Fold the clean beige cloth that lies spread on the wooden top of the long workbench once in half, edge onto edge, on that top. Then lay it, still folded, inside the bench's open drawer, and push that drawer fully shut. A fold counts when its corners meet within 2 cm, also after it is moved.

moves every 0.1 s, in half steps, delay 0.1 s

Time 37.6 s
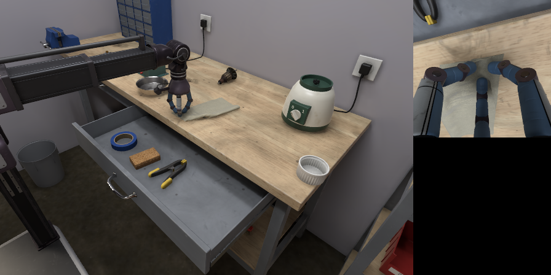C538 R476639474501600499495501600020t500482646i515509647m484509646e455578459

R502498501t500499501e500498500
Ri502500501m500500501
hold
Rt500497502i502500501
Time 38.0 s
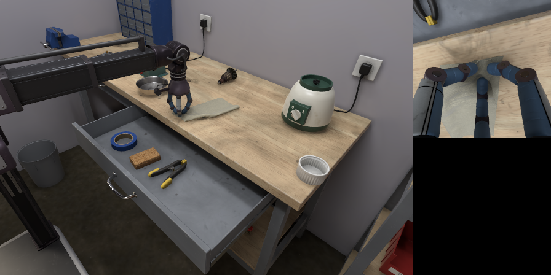C538 R476640474501600499495501600018t500483646i514509646m485509646e455578460

Ri502501501
R500500500
Ri501501501
R500502500
hold
Rt500497502
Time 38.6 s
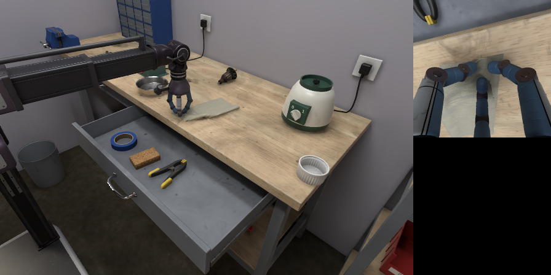C538 R476640474501600499495501600019t500483646i516509647m485509647e455578460

R500502500
hold
Rt500496502
hold
Rt500495502
R500498500
R500486500e499486497
R500470500t500495502e499468497
R500454500t500496501e499454497
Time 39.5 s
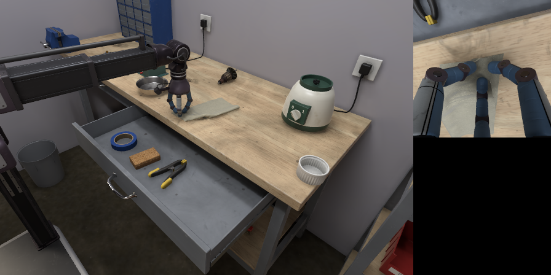C538 R476639474501600499495501600021t500480648i516509647m485509647e455578460

R498452499t500501499e500452500
R500464500t500503498i500500499e500464500
hold
Rt500502499
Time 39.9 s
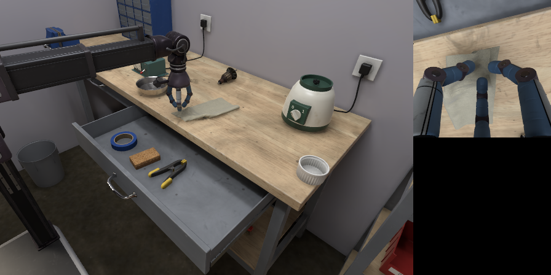C538 R475632474501600499495501600021t500480647i516509647m485509647e455570459

hold
hold
R501500498500526500500t500495500i505503500m495503500
R502500496500552500500
R505500494500582500500t500495500
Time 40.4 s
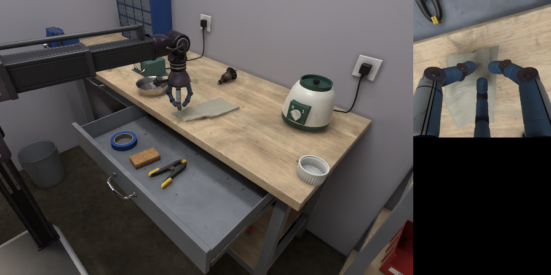C538 R476631474501600499501501600025t500479646i518510646m483510647e455570459

R505500494500596500500
R506500492500606500500
R505500494503610499500
R505500494503610499500
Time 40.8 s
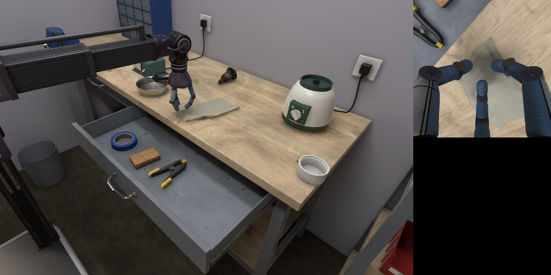C538 R477631473500600499554501584032t500476646i521512646m480512647e456570459

R505500494501610498500
R505500494500610500500
R507500495500610500500
R508500493502610501500
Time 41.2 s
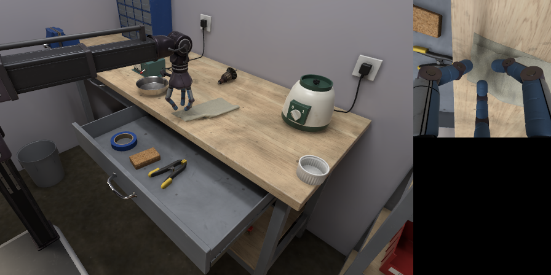C538 R478631472500600500594500534032t500476646i521512646m480512647e457570458

R506500492502608501500
R505500494500592500500
R503500495500572500500
R501500498500544500500
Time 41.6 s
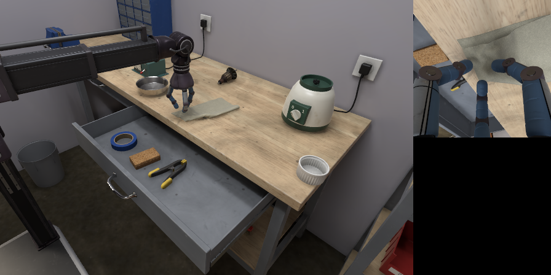C538 R479631471500600500597500475032t500476646i521512646m480512647e458570456

R501500498
hold
hold
hold
R500504500
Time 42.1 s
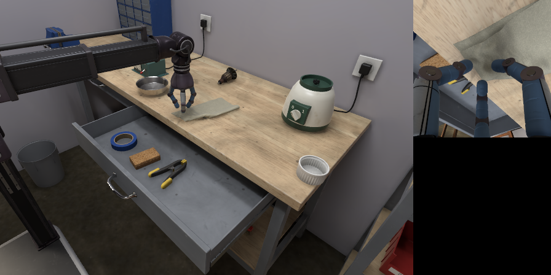C538 R479631471500600500592500462032t500476646i521512646m480512647e459570456

R500516500e500516500
R500532500e500532500
R500540500e500540500
R500534500e500536500
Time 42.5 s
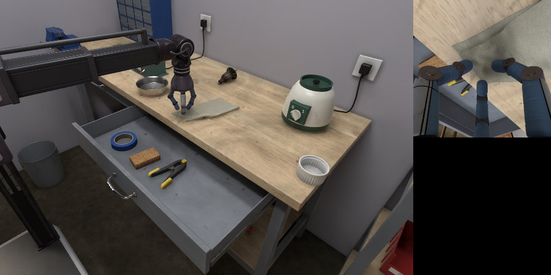C538 R479634471500600500593500462032t500476646i521512646m480512647e459572456

hold
hold
hold
hold
R500500500
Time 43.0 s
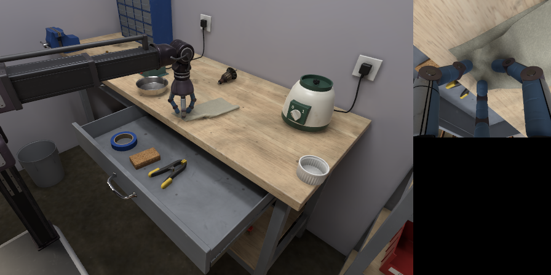C538 R479638471500600500593500462032t500476646i521512646m480512647e459576456

R500502500
R500504500
R500506500
R500508500
R500508500
R500510500
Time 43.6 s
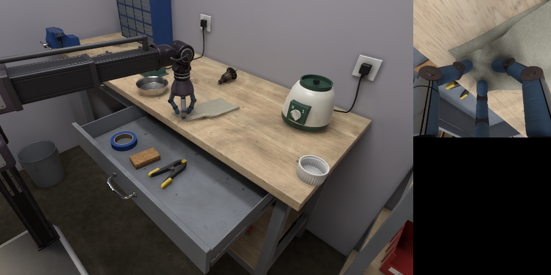C538 R479639471500600500593500462032t500476646i521512646m480512647e459577456

R500510500
R500500500i500500501e500500500
hold
Rm499500500
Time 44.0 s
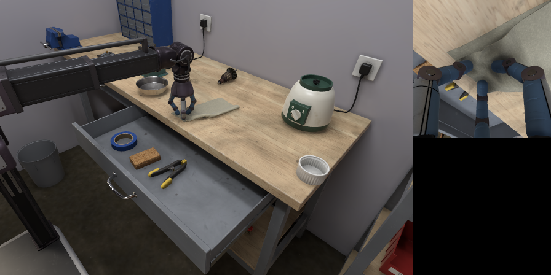C538 R479640471500600501593500462031t500476646i520512645m480512646e459579456

Ri501500502
Rt500500501i502501502
Ri501500501
Rt500505500i497498500m504498500
Rt500506499i496498500
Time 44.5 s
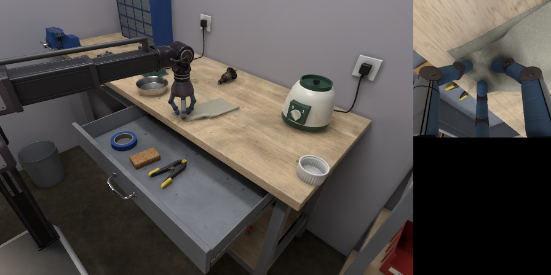C538 R479639471500600500593500462031t500476647i520512646m479512646e459578456

hold
Rt500505500i497498501m504498500
Rt500504500i497498501m504498500
Rt500504500m504498500
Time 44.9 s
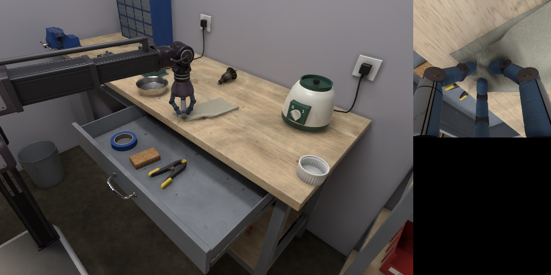C538 R479639471500600500593500462022t500482646i516510646m483510646e459578456

Rt500505500i496498500m504497500
Ri496498500m504497500
Rt500504500i497498500m504497500
Rt500505500i497498501m505498500
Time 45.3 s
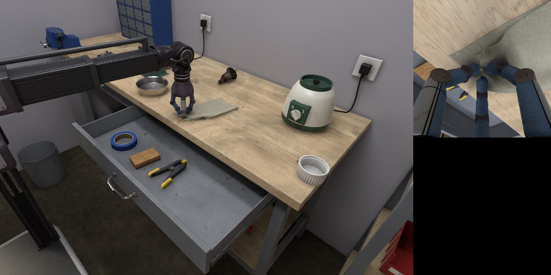C538 R479639471500600500593500462012t500487647i513508646m487507647e459578456

Rt500505500i497498501m505498500
Rt500505500i497498500m505497499
Rt500505500i501500500m506497499
Rt500506499m505498499
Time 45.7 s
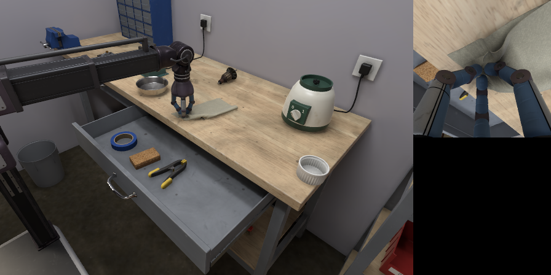C538 R479639471500600500593500462006t500491647i511506647m490505648e459578456

Rt500503498i498498499m504498498
Rt500512493i485491492m516490490
Rt500521487i474485483m526484480
Rt500526483i470483477m532481473
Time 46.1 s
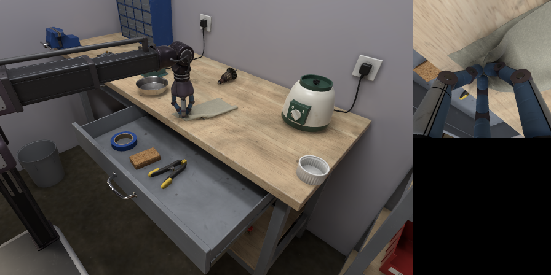C538 R479639471500600500593500462003t500493647i509505646m491506648e459578456

hold
Ri473484478
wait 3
R502498501
R502488501e500488500
R500472500e500470500
R500452500e498456499
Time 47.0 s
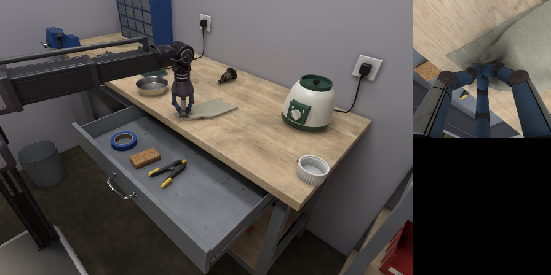C538 R479639471500600500593500462001t500494647i507504645m492506647e459578456

R498442499e498446499
R500446500e500446500
R500462500e500462500
hold
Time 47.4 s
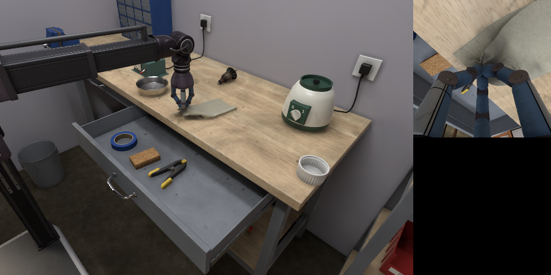C538 R479630471500600500593500462001t500494647i507504645m492506647e459569456

hold
hold
hold
R500492500e500492500
R500478500e500478500
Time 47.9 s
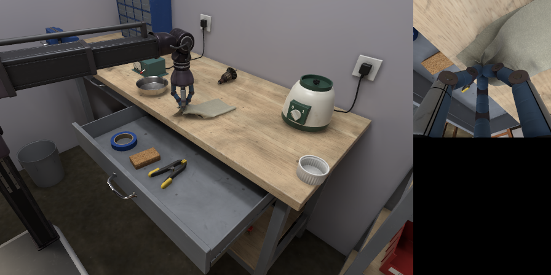C538 R479629471500600500593500462001t500494647i507504645m492506647e459567456

R500458500e500462500
R498440499e500448500
R498428499e500444500
R500428500e500442500
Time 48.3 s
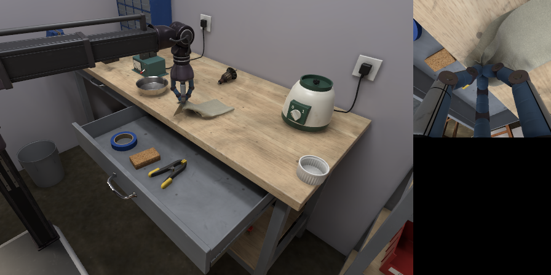C538 R479622471500600500593500462001t500494647i507504645m492506647e459562456

R500428500e500444500
R500430500e500444500
R500430500e500444500
R500430500e500444500
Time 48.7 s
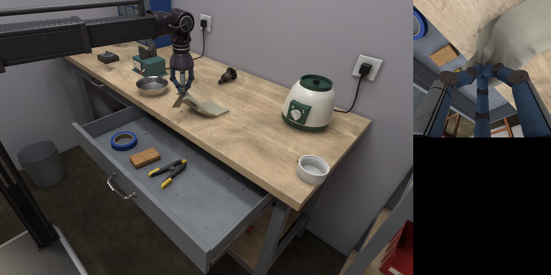C538 R479612471500600500593500462001t500494647i507504645m492506647e459552456

R500434500e500444500
R501446498e500446500
R501462498e500464500
hold
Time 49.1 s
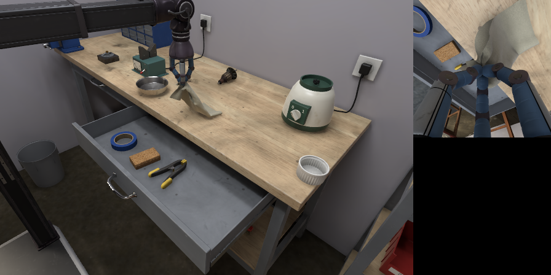C538 R479602471500600500593500462001t500494647i507504645m492506647e459542456

R500496500
hold
hold
hold
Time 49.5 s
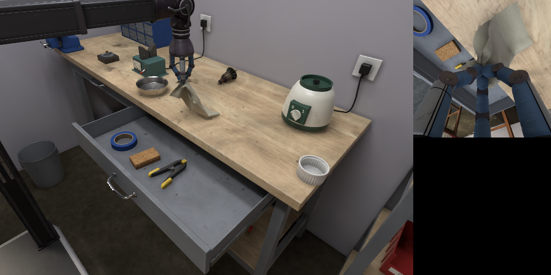C538 R479601471500600500593500462001t500494647i507504645m492506647e459539456

hold
hold
R500500496489486494500
R501498494476472490500
R503492490463456485500
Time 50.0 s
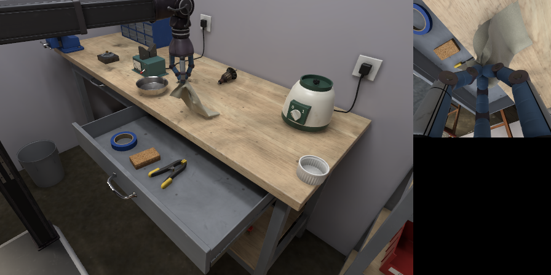C538 R479601471501600497594498466001t500494647i507504645m492506647e458540457

R505484491454450485500
R505476487447446489500
R505466487444444491500
R505458487442446495500
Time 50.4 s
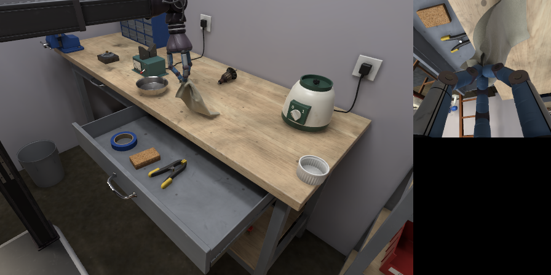C538 R480598468514595473599485497000t500494647i507504645m492506647e453540467

R505450487440446498500
R505442482440450498500
R503436472440450498500
R498428456441452492500
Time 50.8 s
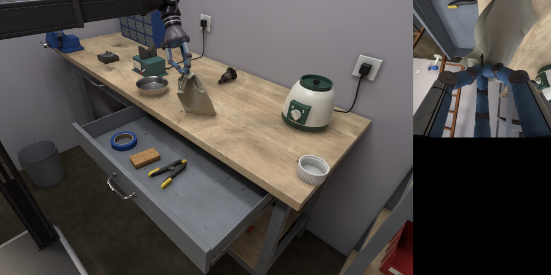C538 R482590465528581449594488532000t500494647i507504645m491505647e447540478

R496422439446452488500
R491418430447454484500
R490418427450458483500
R489426425455466488500
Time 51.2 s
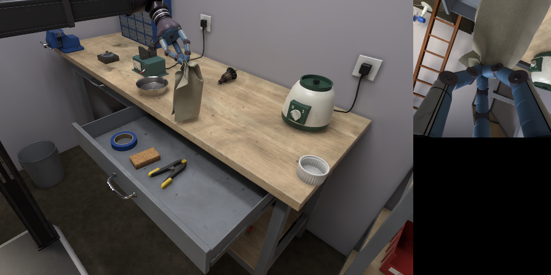C538 R482576454549560436580497560000t500494647i507504645m491505647e436540477

R487440417461474493500
R483458403468480501500
R479474397476486508500
R475484392479490510500
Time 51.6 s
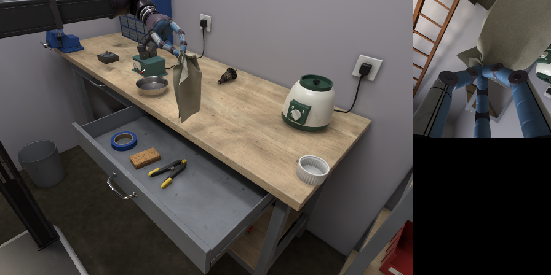C538 R480566440561543434570510571000t500494647i507504645m491505647e425540465

R476488395481492510500
R478488408484492510500
R483490428487494507500
R491494457
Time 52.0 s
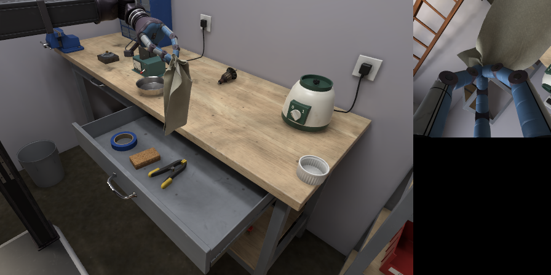C538 R476564423562540433565522573000t500494647i507504645m491505647e420540449

hold
hold
hold
hold
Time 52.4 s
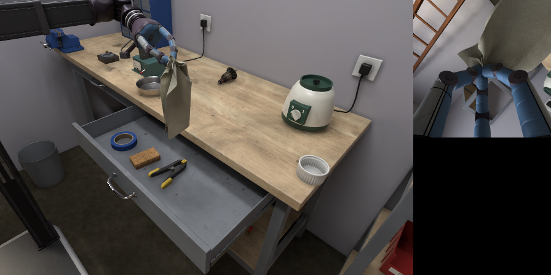C538 R475564419562539432564524573000t500494647i507504645m491505647e418540444

hold
hold
hold
hold
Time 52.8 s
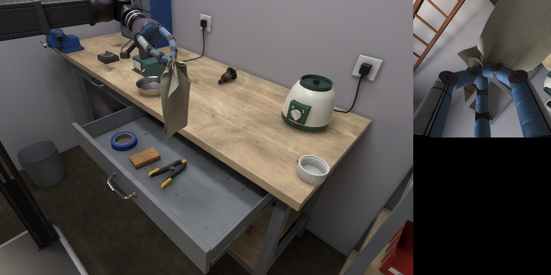C538 R475564419562539432564524573000t500494647i507504645m491505647e418540444

hold
hold
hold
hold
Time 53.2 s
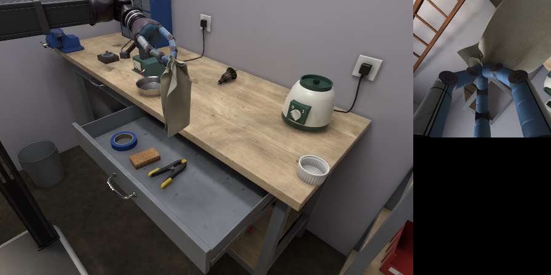C538 R475564419562539432564524573000t500494647i507504645m491505647e418540444

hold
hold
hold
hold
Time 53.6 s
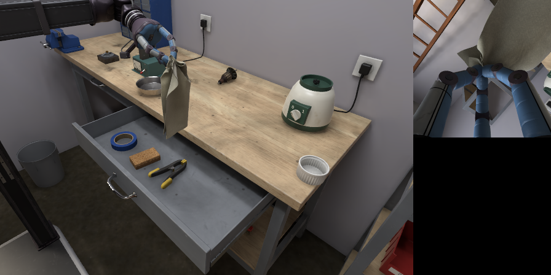C538 R475564419562539432564524573000t500494647i507504645m491505647e418540444

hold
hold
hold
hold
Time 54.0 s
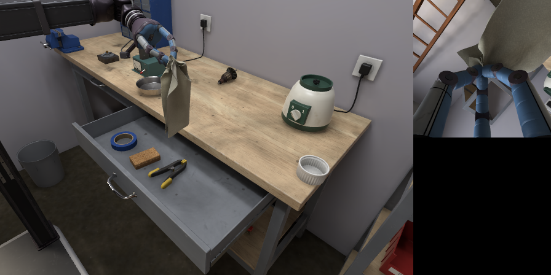C538 R475564419562539432564524573000t500494647i507504645m491505647e418540444

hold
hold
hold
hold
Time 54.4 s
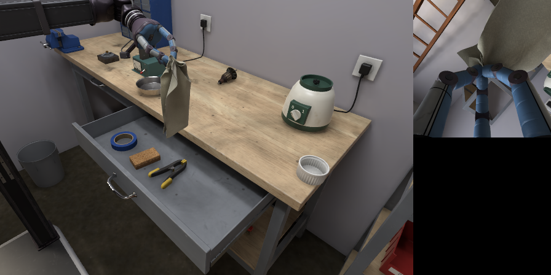C538 R475564419562539432564524573000t500494647i507504645m491505647e418540444

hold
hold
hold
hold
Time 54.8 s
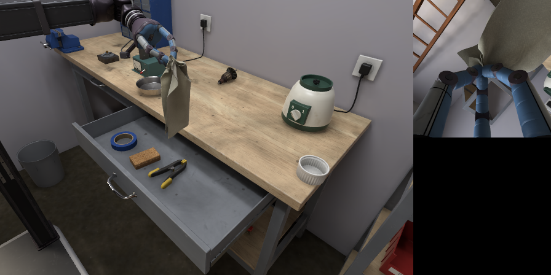C538 R475564419562539432564524573000t500494647i507504645m491505647e418540444

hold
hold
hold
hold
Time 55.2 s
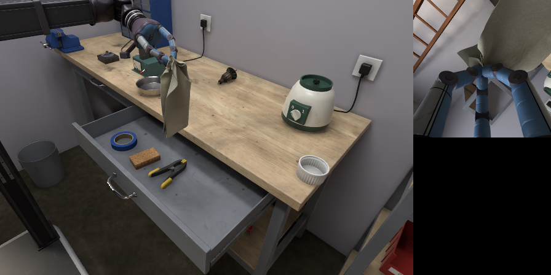C538 R475564419562539432564524573000t500494647i507504645m491505647e418540444

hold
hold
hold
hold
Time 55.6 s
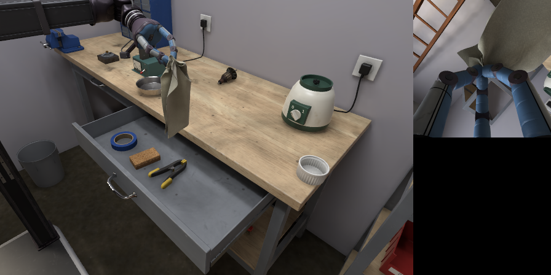C538 R475564419562539432564524573000t500494647i507504645m491505647e418540444

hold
R500502500
R500508500e498508499
R500518500e498518499
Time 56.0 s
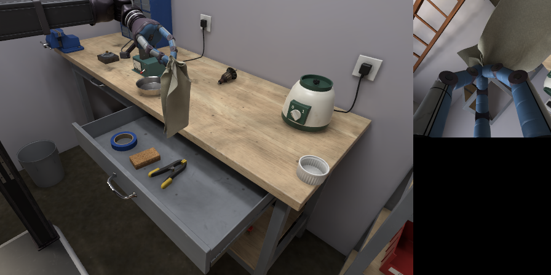C538 R475564419562539432564524573000t500494647i507504645m491505647e418540444

R500530500e498532499
R500542500e498542499
R500552500e498550499
R500564500e499556497
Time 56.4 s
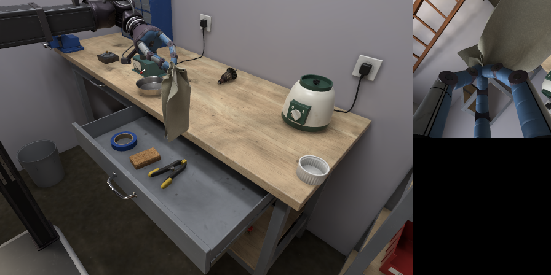C538 R475569419562539432564524573000t500494647i507504645m491505647e418544444

R500570500e502556496
R500568500e500556496
R498564499e499556497
R498564499496498498500e499556497
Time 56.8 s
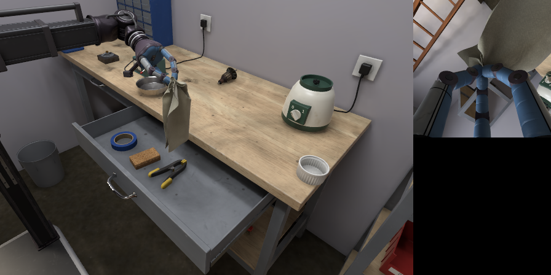C538 R475580419562541433564523573000t500494647i507504645m491505647e418554444

R500562500e499556497
R500562500e500556500
R500560500e502556501
R500560500e502556501
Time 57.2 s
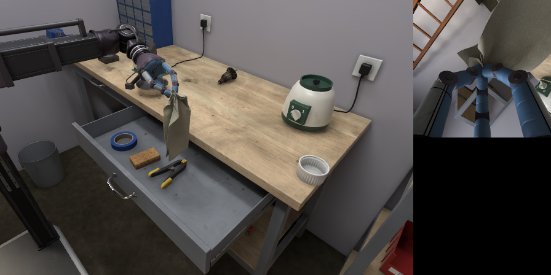C538 R475590419562541433564524573000t500494647i507504645m491505647e418564443

R500560500e502556501
R500564500e503556499
R500564500e502556501
R500562500e502556501
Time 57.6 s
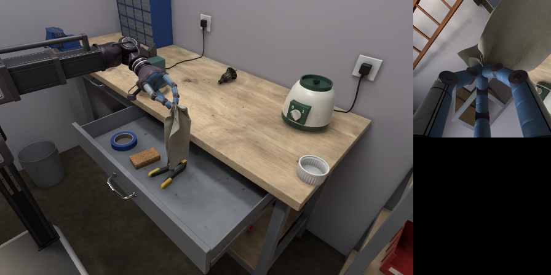C538 R475600419562541433563524573000t500494647i507504645m491505647e418574444

R500562500e502556501
R500560500e502556501
R500562500e502556501
R500562500e500556500
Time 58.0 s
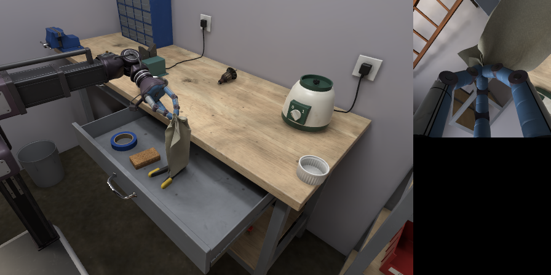C538 R475610419562541433563524573000t500494647i507504645m491505647e418584443

R500562500e500556500
R501558498e500556500
R499552497e499556502
R498544499e499550502
